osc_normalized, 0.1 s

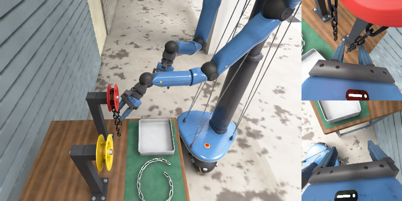R 495 3 180, 37 24 -89, 86 -44 24, 94. L 777 158 191, 72 15 -68, 32 -94 13, 42. Camera 842 795 930, -24 -65 -72, -94 34 0

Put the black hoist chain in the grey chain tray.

[0.000, 0.000, 0.000, 0.000, 0.000, 0.000, -1.00, 0.010, -0.003, 0.003, 0.000, 0.000, 0.000, 0.10]
